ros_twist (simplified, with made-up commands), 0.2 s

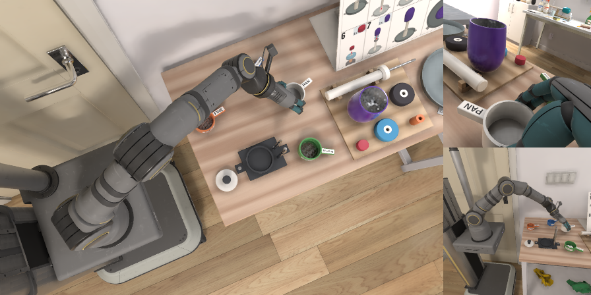R 648 111 857, 51 15 -85, 30 -96 0, 55, tips 13 6 104, 18 74 105, 3 74 105. Base. Camera 349 -93 1819, 7 15 -99, 92 -39 0

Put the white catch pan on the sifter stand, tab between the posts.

twist: {linear: {x: -0.187, y: -0.077, z: 0.035}, angular: {x: 0.00, y: -0.01, z: -0.14}}
gripper: {position: 0.040}
thumb: {thumb_x: 0.000, thumb_y: 0.000, thumb_z: 0.000}
index: {index_x: 0.000, index_y: 0.000, index_z: 0.000}
middle: {middle_x: 0.000, middle_y: 0.000, middle_z: 0.000}
cmd_vel: {linear: {x: 0.000, y: 0.000}, angular: {z: 0.00}}
